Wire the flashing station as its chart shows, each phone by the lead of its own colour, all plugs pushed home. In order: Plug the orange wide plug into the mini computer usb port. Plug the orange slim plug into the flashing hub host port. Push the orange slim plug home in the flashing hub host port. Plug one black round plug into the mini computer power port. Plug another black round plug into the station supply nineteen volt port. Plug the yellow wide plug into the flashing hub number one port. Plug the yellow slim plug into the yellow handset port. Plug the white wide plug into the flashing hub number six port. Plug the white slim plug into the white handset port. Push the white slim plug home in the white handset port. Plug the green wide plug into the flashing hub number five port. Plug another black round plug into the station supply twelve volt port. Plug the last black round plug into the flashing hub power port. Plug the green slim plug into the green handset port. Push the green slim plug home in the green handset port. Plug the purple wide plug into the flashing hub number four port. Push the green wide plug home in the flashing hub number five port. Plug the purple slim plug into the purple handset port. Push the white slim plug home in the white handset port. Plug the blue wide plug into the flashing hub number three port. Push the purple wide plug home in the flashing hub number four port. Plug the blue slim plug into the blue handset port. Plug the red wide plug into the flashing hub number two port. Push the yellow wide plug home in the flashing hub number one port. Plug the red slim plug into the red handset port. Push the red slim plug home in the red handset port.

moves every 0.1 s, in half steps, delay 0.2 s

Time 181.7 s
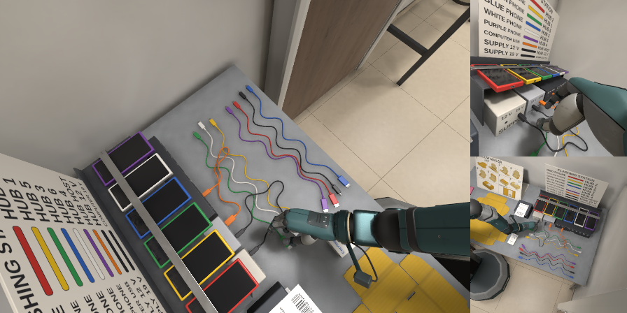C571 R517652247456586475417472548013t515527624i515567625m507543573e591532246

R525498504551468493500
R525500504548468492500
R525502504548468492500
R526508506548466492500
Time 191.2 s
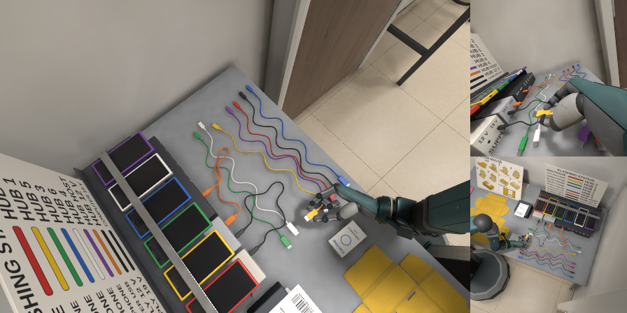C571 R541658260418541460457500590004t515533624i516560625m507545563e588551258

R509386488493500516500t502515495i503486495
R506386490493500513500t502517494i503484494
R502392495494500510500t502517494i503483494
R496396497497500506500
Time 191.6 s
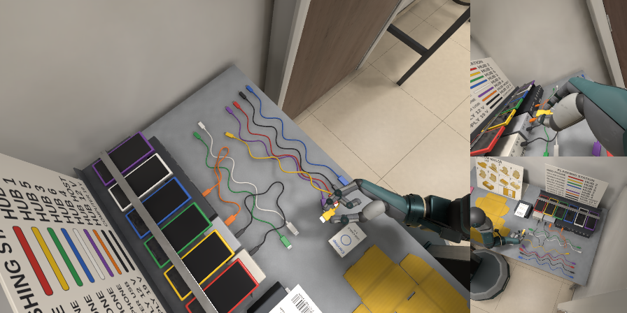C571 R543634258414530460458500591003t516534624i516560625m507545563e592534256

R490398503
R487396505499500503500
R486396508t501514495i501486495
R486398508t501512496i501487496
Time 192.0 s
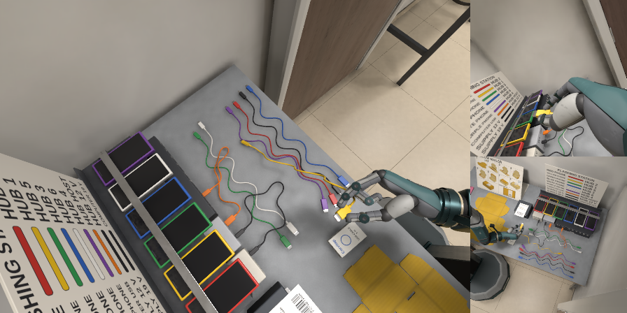C571 R543612258412525459458500591003t516534624i516560625m507545563e601514254

R483400511500502500500t501511497i501489497
R481404515t501509497i502491497
R476418522500504500500t500507498i501492497
R472436532500504500500
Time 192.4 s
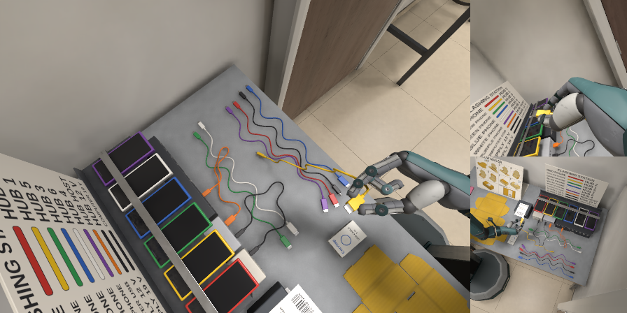C571 R540591260412524460459500591003t516534624i516560625m507545563e617496250

R466458542500506500500
R460476547500508500500i501493498
R459504550500508500500
R461528549500508500500t500509498i501492498
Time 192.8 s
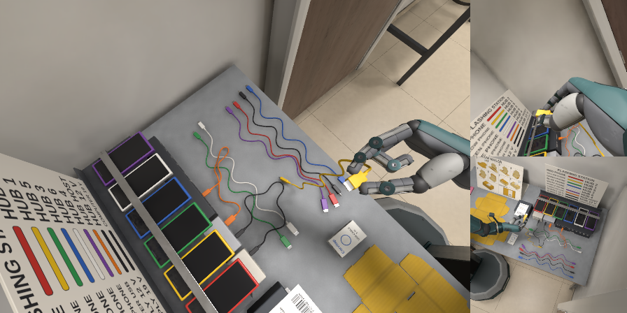C571 R534578266410524463462500592004t516534624i516560625m507545563e628488249

R462542548500506500500t501511497i502490497
R464546547501506502500t501509497i502491497
R466546546501506502500t501510497i502490497
R466548546500506500500t501512496i502488496
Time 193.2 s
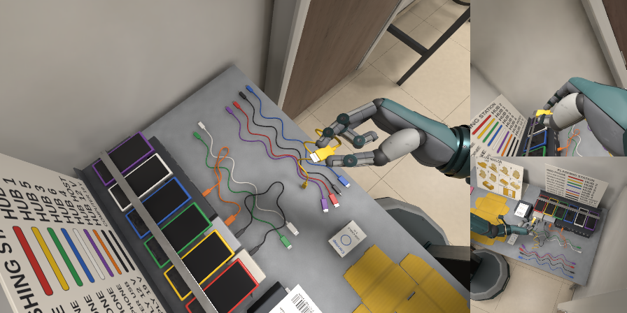C571 R525581275409524467466501594004t516534624i516560625m507545563e621493254

R468548545500506500500t501514495i502486495
R470546541t501516495i502485495
R481530528502504499500t501517494i502483493
hold
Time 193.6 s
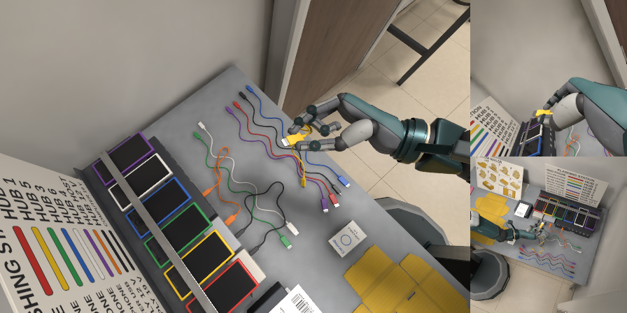C571 R518591284407524470470500595003t516534624i516560625m507545563e612503259

Rt501514496i502486495
Rt500509497i501491497
Rt500507498i501493498
hold
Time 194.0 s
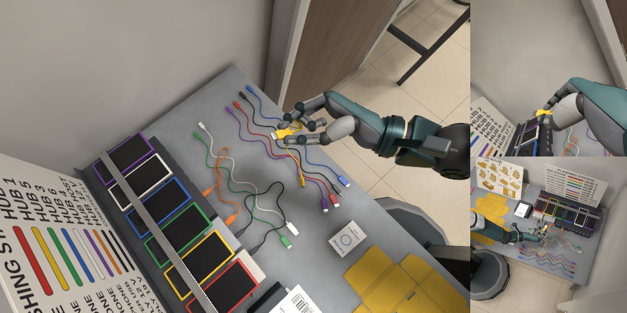C571 R515595288407524472471500596003t516534624i516560625m507545563e609506261

hold
B504500500
B514500501
B528500502
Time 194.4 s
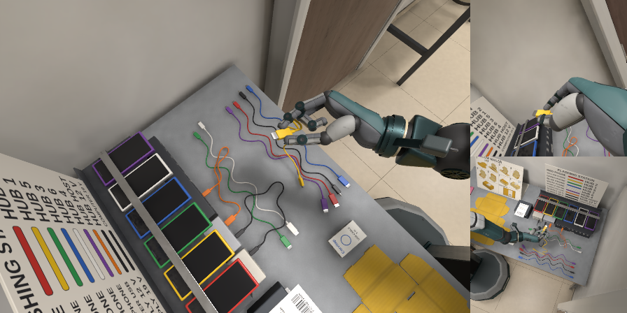C571 R515595288407524472471500596004t516533624i516560625m507545563e609506261

B542500504
B554500505
B561500505
B564500506
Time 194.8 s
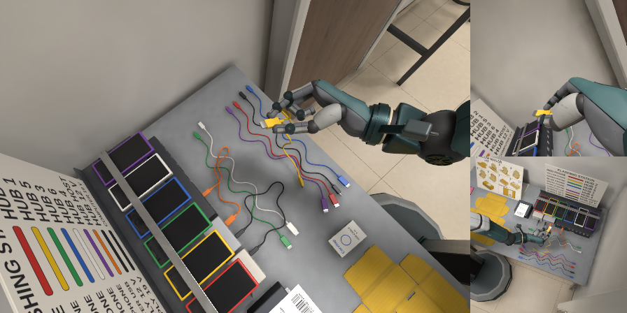C571 R509595294407524472471499596004t516533624i516560625m507545563e603506269

B563500506
B560501506
B552500505
B541500503
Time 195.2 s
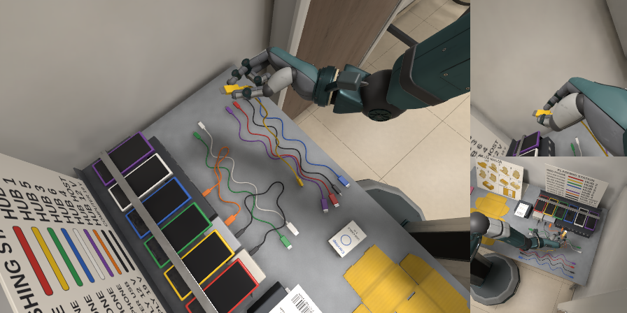C571 R494595310408524470469500595004t516533624i516560625m507545563e586506287

R503498496500500500500 B527500501
B513500502
hold
hold
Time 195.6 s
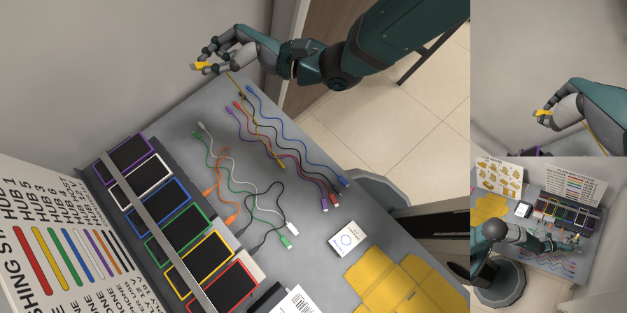C571 R479595323408524469468500595004t516533624i516560625m507545563e574506299

hold
hold
hold
hold
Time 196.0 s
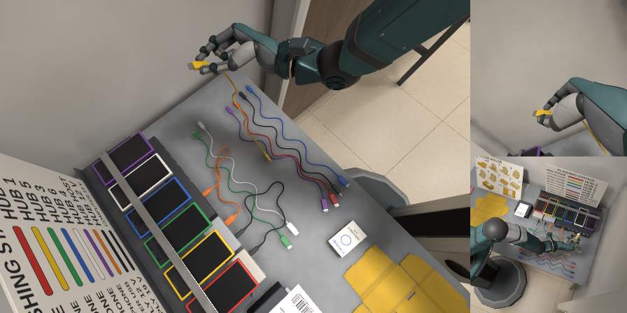C571 R479595323408524469468500595004t516533624i516560625m507545563e574506300

hold
hold
hold
hold
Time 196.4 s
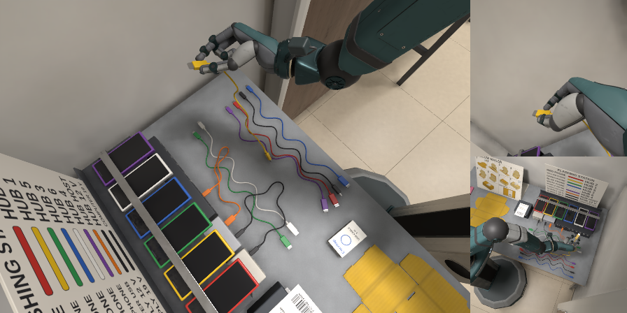C571 R479595323408524469468500595004t516533624i516560625m507545563e574506300

hold
hold
hold
R478500480502494492500
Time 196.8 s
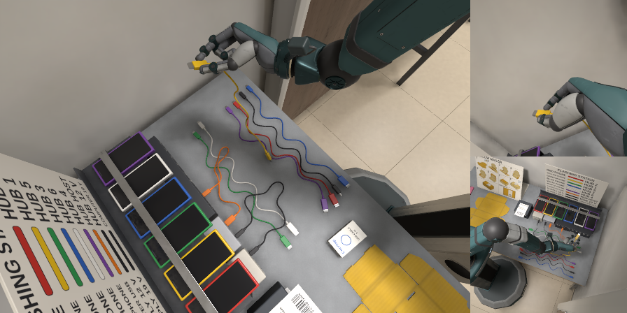C571 R479595323408524469468500595004t516533624i516560625m507545563e574506300

R456500461506488483500
R443504449509486479500t500509497
R448514451509486479500t500511497i502490497
R467546457508488482500t500512496i502488496
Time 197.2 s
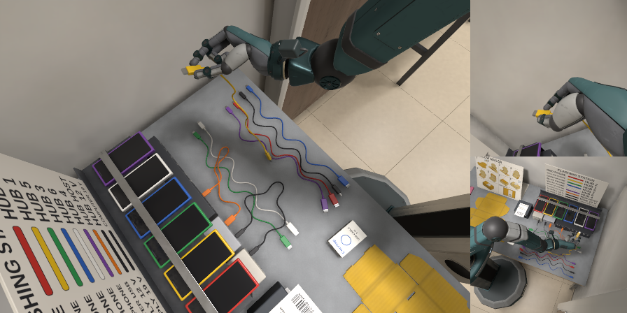C571 R476595321410528467466500594004t516533624i516560625m507545563e573506298

R487578464507490487500t500514495i502486495
R500598466504492491500t501516495i503485494
R503600469505492493500t500510497i501490497
R507602471505492493500t500507498i501493498
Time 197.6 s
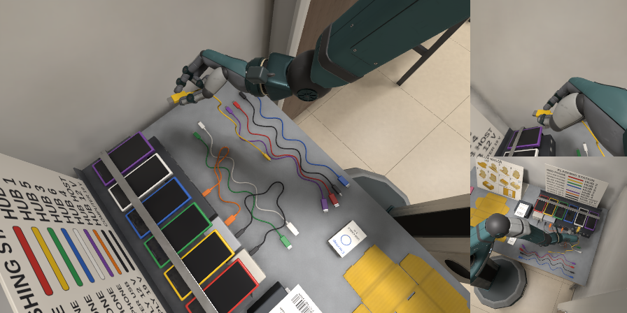C571 R467605310419543460456500590003t516534624i516560625m507545563e569510295

R507600471503494494500
R507602471503494494500
R507602471504494495500
R507602471506492494500
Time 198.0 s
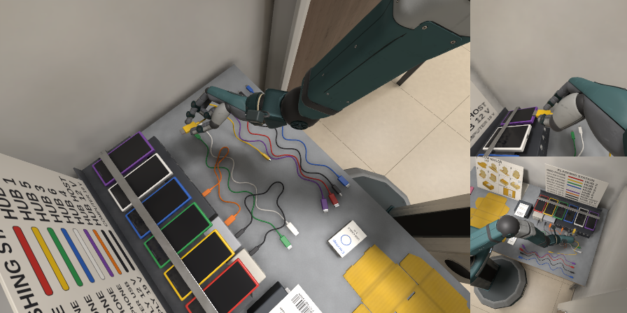C571 R468626304423548458452499587004t516534624i516560625m507545563e560524294

R508602473505492493500
R506602474505492493500t500508498i501491498
R503598473503494494500t501510497i502490497
R500580475503494496500t501512497i502488496
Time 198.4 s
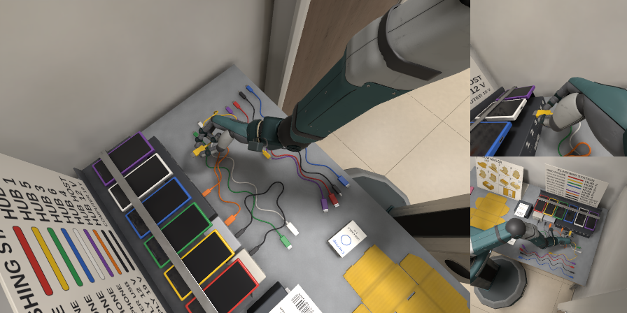C571 R470647298428553456447498585004t516534624i516560625m507545563e554540293

R498560480503494496500t501514496i502486495
R494540485t501516495i502485494
R491528487502496499500t501511497i502490497
R486522487t501508498i501493498
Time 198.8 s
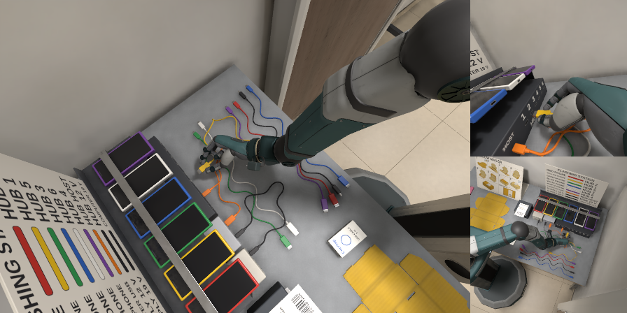C571 R470664293431556454443498582004t516534624i516559625m507545562e551554291

R483516486500498500500
R491510491
R496502497
R500500500500500500500
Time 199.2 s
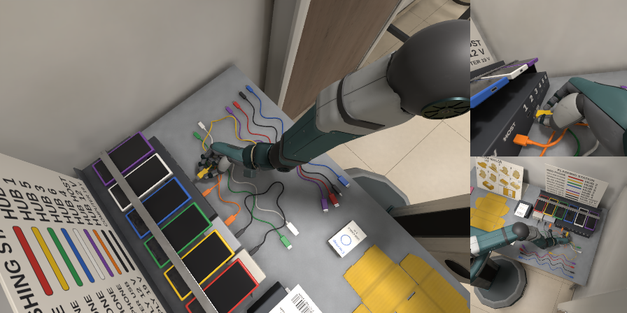C571 R468669290433557453442498581004t516533625i516560625m507545562e551560289

hold
hold
hold
hold
hold
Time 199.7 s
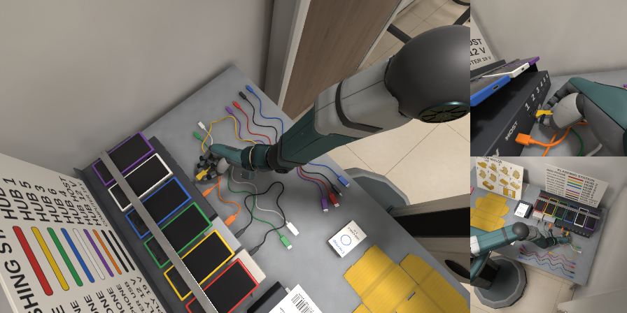C571 R467670289433557452441498581004t516533625i516560625m507545562e551561289

R496502500497502499500
R492502498496502500500
R491504496496502500500
R493502495
R495500496498500501500
R495498496
